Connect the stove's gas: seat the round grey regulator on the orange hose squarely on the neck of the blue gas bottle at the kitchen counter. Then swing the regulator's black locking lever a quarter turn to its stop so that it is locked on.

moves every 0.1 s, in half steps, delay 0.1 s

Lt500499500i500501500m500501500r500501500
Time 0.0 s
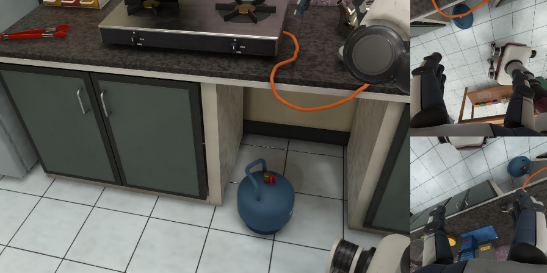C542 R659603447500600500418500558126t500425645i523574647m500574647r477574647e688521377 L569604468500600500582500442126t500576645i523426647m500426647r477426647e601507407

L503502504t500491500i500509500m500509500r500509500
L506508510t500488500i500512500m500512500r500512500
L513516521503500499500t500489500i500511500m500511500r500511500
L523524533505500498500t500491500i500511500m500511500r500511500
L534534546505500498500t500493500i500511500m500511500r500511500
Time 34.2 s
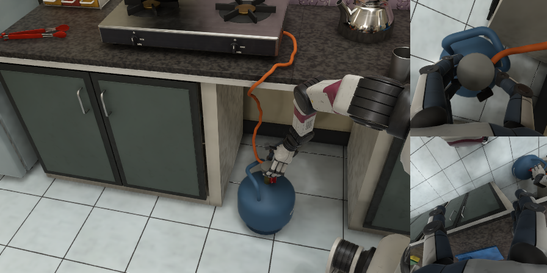C542 R659648447500600500419500558126t500425645i523574647m500574647r477574647e720573399 L550800532452588507498491600053t500532643i523465647m500462647r477475644e573679490

L497504496
L501504498
L503506499
L504508497
L505512498
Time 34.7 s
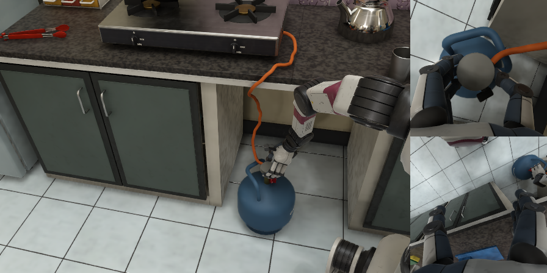C542 R659648447500600500419500558126t500425645i523574647m500574647r477574647e720573399 L550801531453588507497490599053t500532643i523465647m500462647r477475645e573680489

L508518498
L509520496
Lt500474492i500520495r500511497
hold
hold
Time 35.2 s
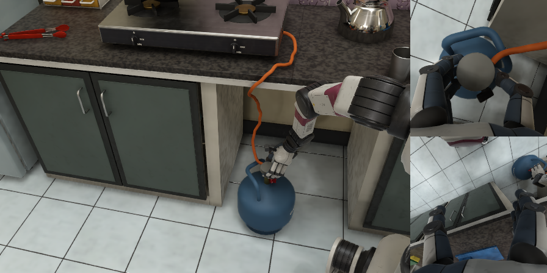C542 R659648447499600500419500558126t500425645i523574647m500574647r477574647e720573399 L550801531452587508497490599052t500532643i523465647m500462646r477475645e574681488

hold
L506512497
L504504497
L501498498
L500492500
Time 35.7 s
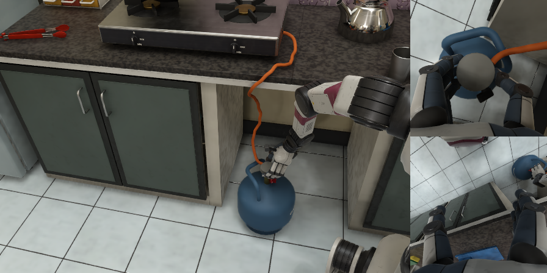C542 R659648447499600500419500558126t500425645i523574647m500574647r477574647e721573399 L550801531452587508497490599052t500532643i523465647m500462646r477475645e574680489

L498492499
hold
L500492500
L500492500498500504500
hold
hold
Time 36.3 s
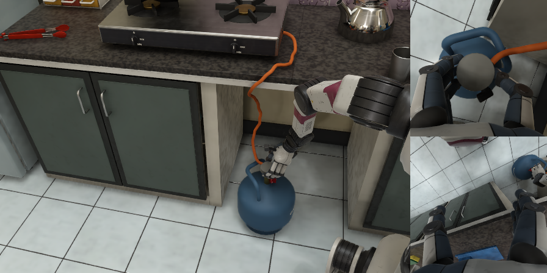C542 R659648447500600500419500558126t500425645i523574647m500574647r477574647e720573399 L550801531452587508497489599052t500532644i523465647m500462647r477474645e573679490

L498498499500500500500t500480495i500515497m500512498r500509498
L499500497t500493499i500505500m500504500r500503500
Lt500501500i500499500m500499500r500499500
Lt500502500i500498500m500498500r500498500
Lt500503500i500497500m500497500r500496500
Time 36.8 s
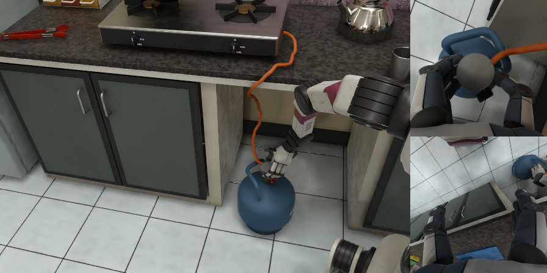C542 R659648447500600500419500558126t500425645i523574647m500574647r477574647e720573399 L550801531452587508497489599055t500533644i523463647m500460647r477474646e573679490

Lt500504500i500496500m500496500r500495500
L501502498t500514500i500489499m500488499r500481500
Lt500514501i500492500r500483501
Lt500511501m500494500r500486501
Li500498500m500501500
